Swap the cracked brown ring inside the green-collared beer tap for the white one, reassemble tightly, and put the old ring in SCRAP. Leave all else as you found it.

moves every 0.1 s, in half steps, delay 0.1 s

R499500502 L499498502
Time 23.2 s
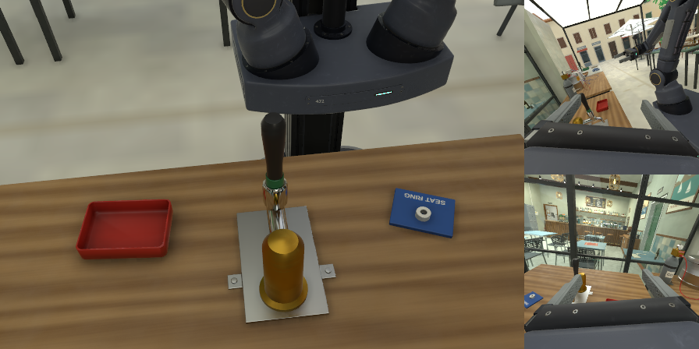C547 R451575426510507401403479489110e512532493 L570581406400507506508537592110e631542472

R502500499501498502500 L498502499501498498500
R507500494500494506500 L494506493503496495500
R513502486501486512500 L489516484508490492500
R521504480502478520500 L482526474511484487500
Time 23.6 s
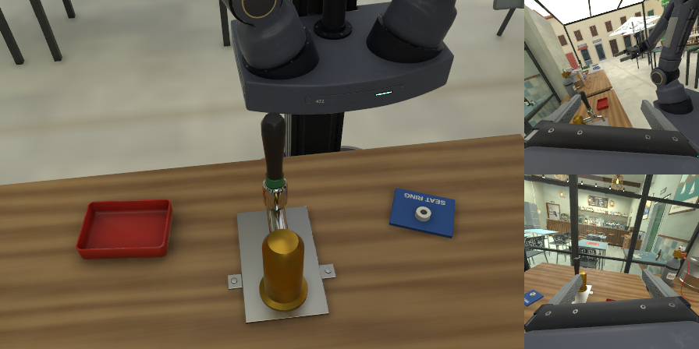C547 R452576425512508401404476486110e512532493 L569582405400509504507536593110e630542473

R526506474501474525500 L476532467516480483500
R529506471501472527500 L475536463517476481500
R529508469502470529500 L477540461519474478500
R531508471502470529500 L477540461517476479500
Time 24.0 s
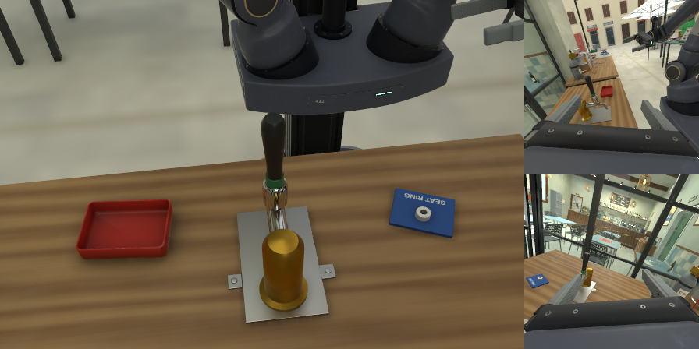C547 R458577419529513405414460468110e506531495 L565589397403521491497524597110e628541472

R529508471501470527500 L477538461517476479500
R529508471503470526500 L479538460517476479460
R527508472504470528500 L479538462519474478460
R528506474502472529500e475496492 L477538463519476478460
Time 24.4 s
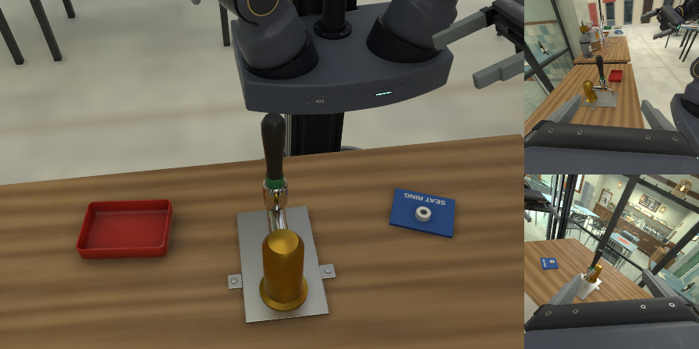C547 R464579412546522414433445450110e499530496 L560597389410538479483513598110e625540470

R528506474501472527500e476496490 L478540465519476478500
R527508472502470529500 L479540462519476478464
R527510472502470529500 L480538464517476481500
R528510474502470529500 L481532468514478482500
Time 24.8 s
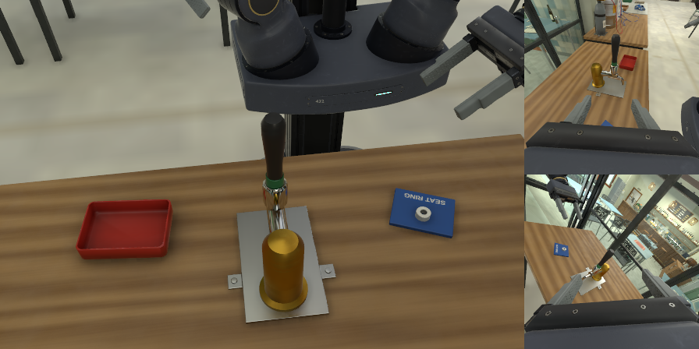C547 R470581406557534425457435437110e493529495 L555606381421554471468504595070e621539466

R528508474502470529500 L487526477510482485500
R526508474501472527500 L491516484507488490500
R526508474501472527500 L496508493505494495500
R524508475502470529500
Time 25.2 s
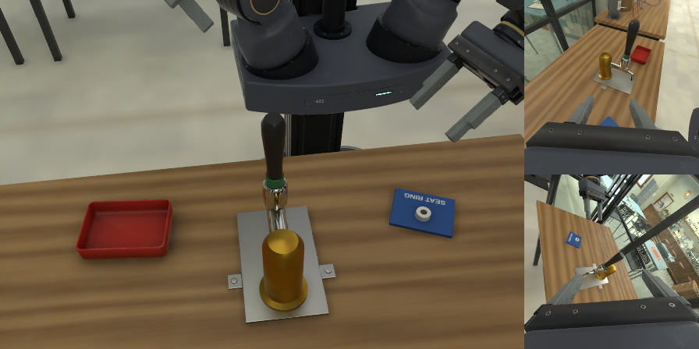C547 R475583400563547439484430430110e487529493 L553611376430564467457500590066e616539462

R524508473502470529500
R524508475502472529460
R524508475502472529460
R524508475502470529460
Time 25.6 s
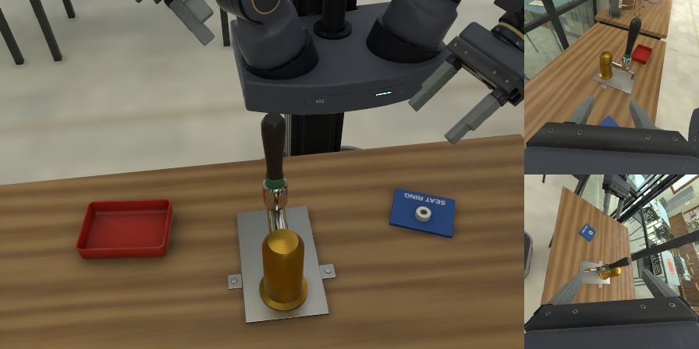C547 R480585395564560452511431429110e479529489 L553611376431564467457500590066e615539462

R522508473503470526466
R524508473501470527500
R522508473501472527500
R522508473502472529500
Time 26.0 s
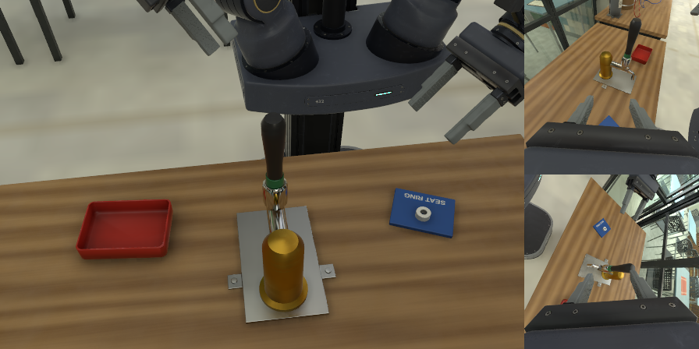C547 R484587389560573467539437433066e470530483 L553611376431564467457500590066e615539462

R522508473502470529500
R522508473502470529500
R519508472502470529500
R519506472501472527500
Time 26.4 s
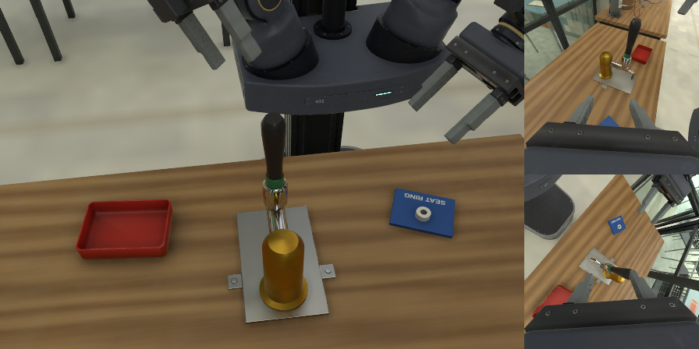C547 R489589383549585480565449444066e459534473 L553611376431564467457500590066e615539462

R519506472501472527500
R519506472502470529500
R519508472502470529500
R519506472502472529500
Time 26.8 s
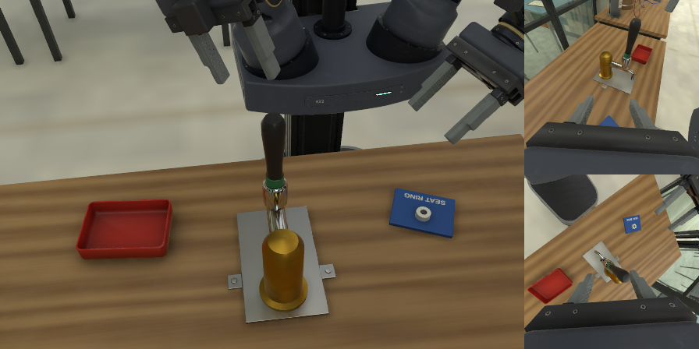C547 R493591375532594492586467461066e453540458 L553611376431564467457500590066e615539462

R517506472502472529500
R517506472502470529500e518530424
R517506472501470527500
R517504472501472525500
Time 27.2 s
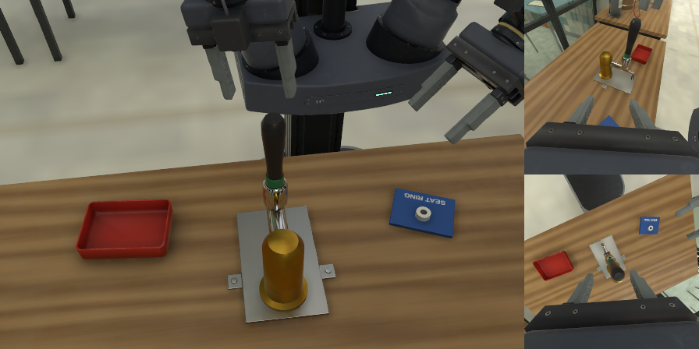C547 R497592369514599498597486480066e455545442 L553611376431564467457500590066e615539462

R514502477502478520500
R510502485500486516500
R503500495500492508500
R500498500
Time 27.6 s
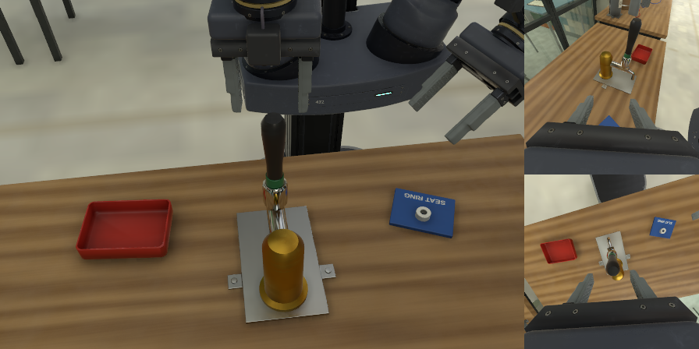C547 R499593364500600500600500494066e461549432 L553611376431564467457500590066e615539462

hold
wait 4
R501498504 L501498504
hold
hold
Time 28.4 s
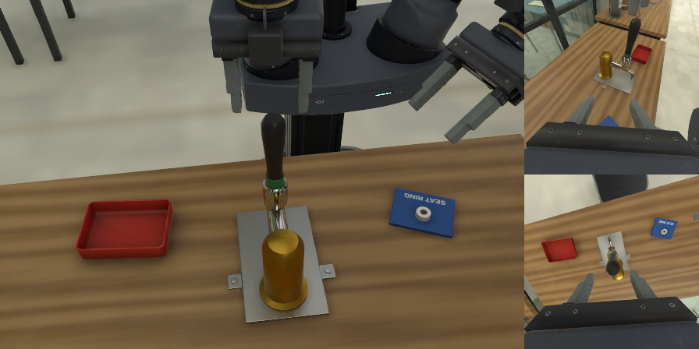C547 R499593364500600500600500495066e461549431 L553611376431564467457500590066e615539462

hold
R501510504498500501480
R501526504
R501548504
R503564503
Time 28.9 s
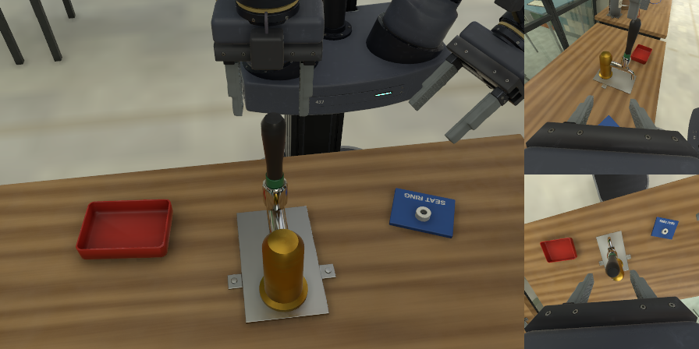C547 R499594364500600500600500495066e461549432 L553611376431564467457500590066e615539463

R503562503
R501552504
R501532504
R501518504e493510491
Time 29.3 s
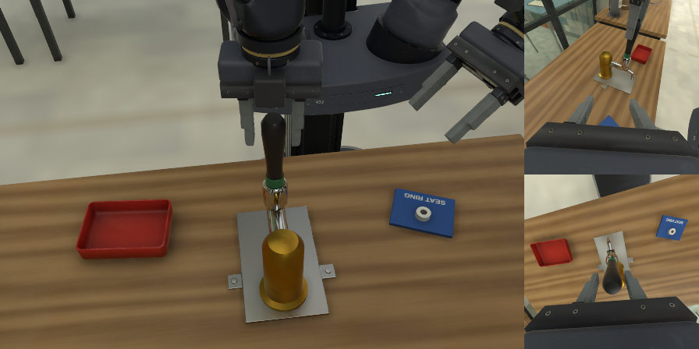C547 R500608365500600500600500495046e459550432 L553611376431564467457500590066e615539463

R501506502e493508491
R501502502e498504494
hold
R501498502500500500474
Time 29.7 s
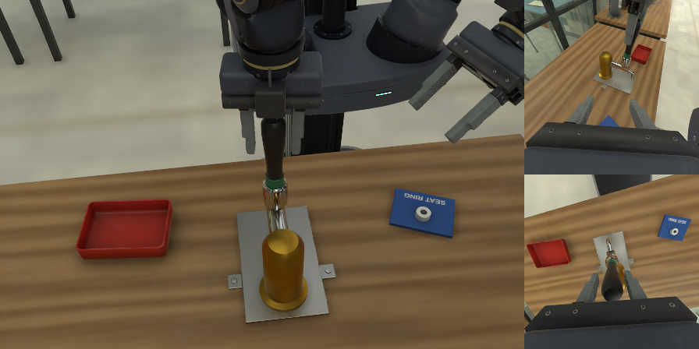C547 R500611365500600500600500495046e457551431 L553611376431564467457500590066e615539463

hold
hold
hold
hold
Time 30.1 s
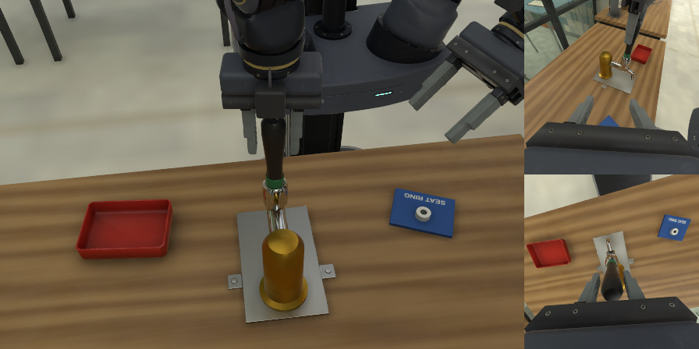C547 R500610365500600500600500495042e457551431 L553611376431564467457500590066e615539463

hold
hold
hold
R499498504500456500500
R499498504500410500500
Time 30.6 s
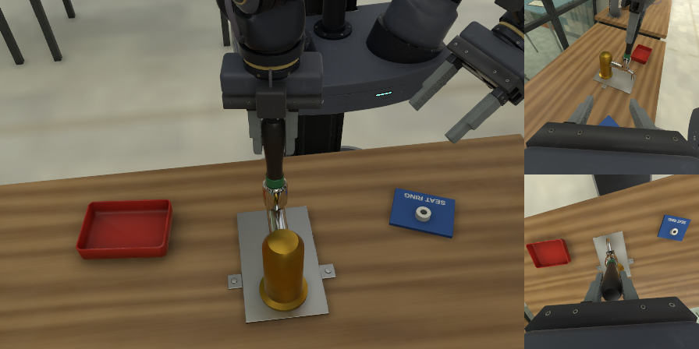C547 R500610365500600500600500497030e457551431 L553611376431564467457500590066e615539463

R499498502500386500500
R499498502500386500500e484522486
R499498502500386500500
R499498502500386500500
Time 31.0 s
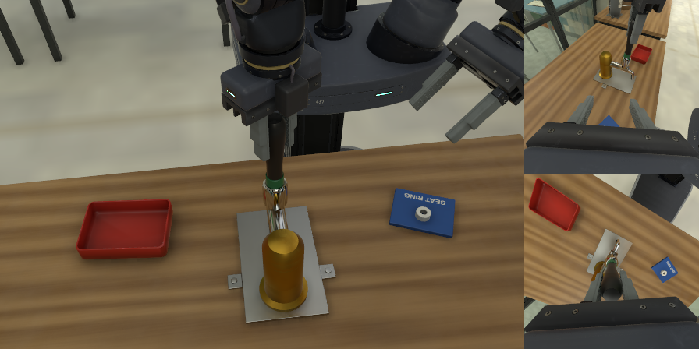C547 R500610365500600500572500569030e455554429 L553611376431564467457500590066e615539463

R499498502500388500500e486522485
R499498502500388500500
R499498502500388500500
R499498502500384500500e487524485
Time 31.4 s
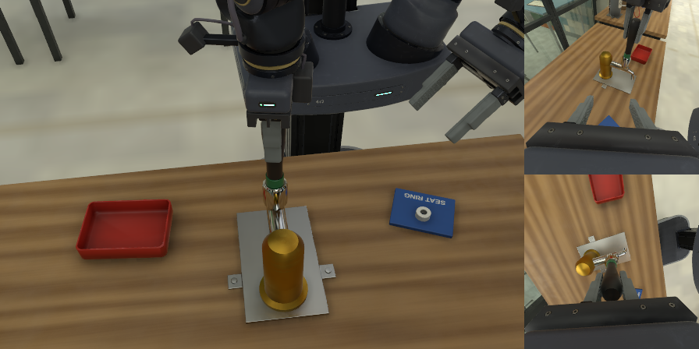C547 R500610365500600500500500600030e452558427 L553611376431564467457500590066e615539463

R499498502498386501500
R499498502498388501500
R498498501498386501500e489528484
R498498501498386501500
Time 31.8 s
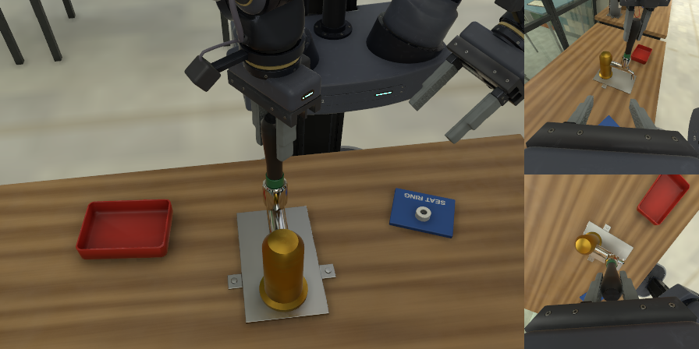C547 R500610365500600500427500568030e450562424 L553611376431564467457500590066e615539463

R498498501500388500500
R498498501500386500500e492524486
R498498501500384500500
R498498501500394500511
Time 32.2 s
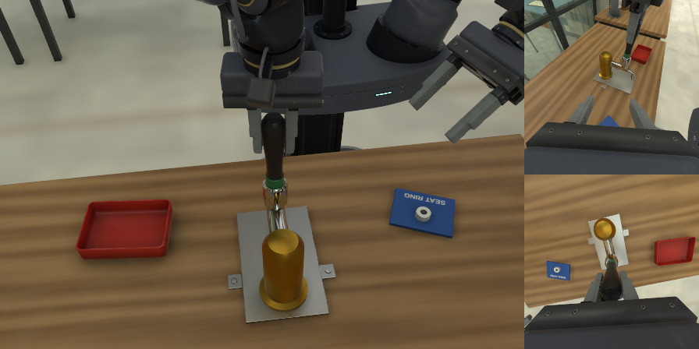C547 R500610365500600500400500494030e448567421 L553611376431564467457500590066e615539463

R498498501500434500500e497518490
R501498502500472500500
hold
hold
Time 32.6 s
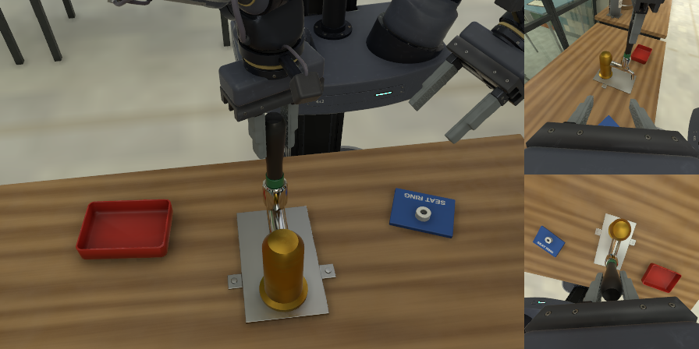C547 R500610365500600500411500455032e447570420 L553611376431564467457500590066e615539463

R501498502
R501498502500508500500
R501498502500546500500
R501498502500588500500
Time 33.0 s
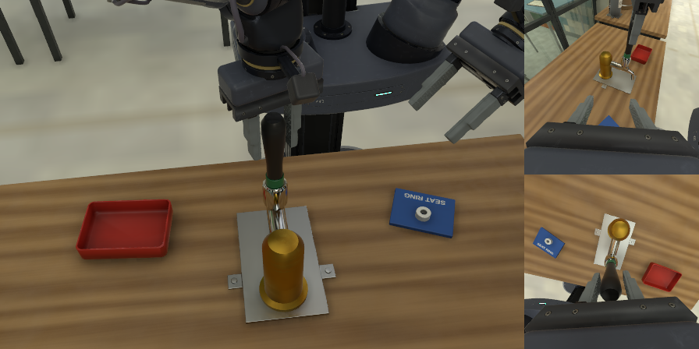C547 R499610365500600500410500457041e447570420 L553611376431564467457500590066e615539463

R501498502498612501500e505480511
R501498504498616501500
R501500504500618500500
R501498502500616500500e510480512
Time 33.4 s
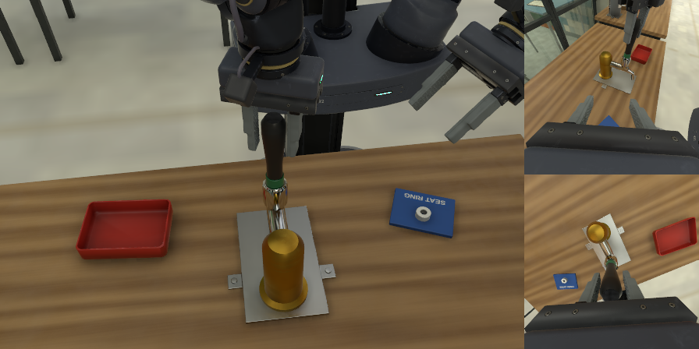C547 R500610365500600500407500536041e448566422 L553611376431564467457500590066e615539463

R501498502500618500500
R502498501500618500500
R501498502500616500500e511480511
R501498502500616500500
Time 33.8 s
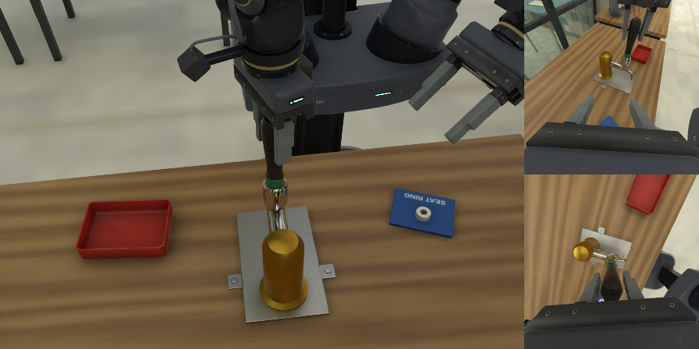C547 R500610365500600500455500589041e451561425 L553611376431564467457500590066e615539463

R501498502500616500500
R501498502498616501500e511482511
R501498502498618501500
R501498502500614500500
